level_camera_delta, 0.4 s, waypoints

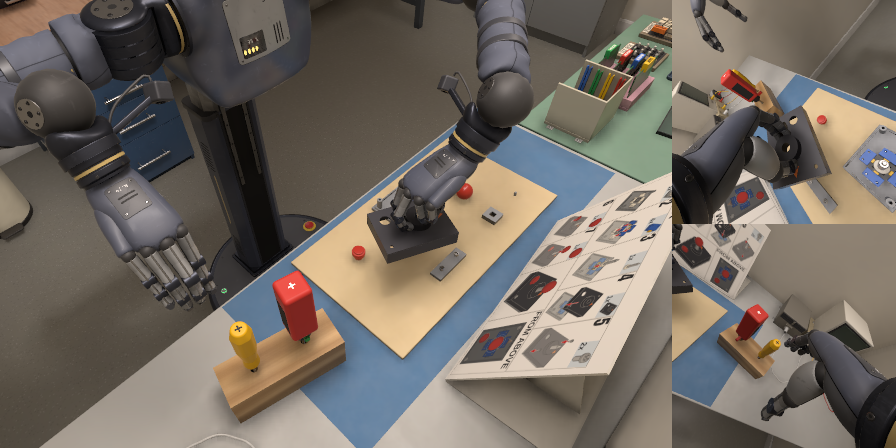R -221 473 342, 0 100 0, 70 0 -71, 96, tips 15 -12 123, 21 106 124, 4 106 125, -13 107 122, -28 104 102. L 109 578 498, 0 100 0, 90 0 43, 35, tips 15 -21 124, 24 -71 125, 6 -71 125, -10 -42 56, -22 -41 51. Base. Camera 1585, -4 77 64, 100 5 0

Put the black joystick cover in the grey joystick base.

R500500500 L506500548501549500485t502478494i499511498m500512496r500500500l501500501 B500500500
